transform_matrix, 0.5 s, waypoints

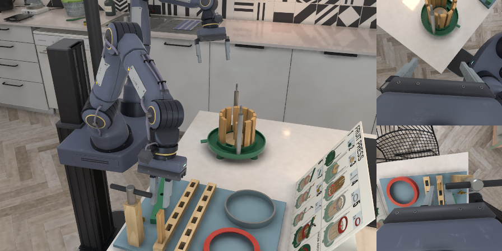R 396 -580 165, -3 -26 -97, -99 11 0, 22. L 392 184 275, 19 -36 -92, -88 -48 1, 110. Base. Camera 643 -1271 789, -21 85 -49, 97 24 -1
right matrix: -0.103 -0.994 -0.032 0.396 -0.961 0.108 -0.256 -0.580 0.258 0.004 -0.966 0.165; gripper: 0.022
left matrix: 0.440 -0.878 0.189 0.392 -0.802 -0.479 -0.356 0.184 0.403 0.005 -0.915 0.275; gripper: 0.110
base: 0.000 0.000 0.000

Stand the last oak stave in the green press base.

right matrix: -0.103 -0.994 -0.032 0.395 -0.961 0.108 -0.255 -0.581 0.257 0.004 -0.966 0.132
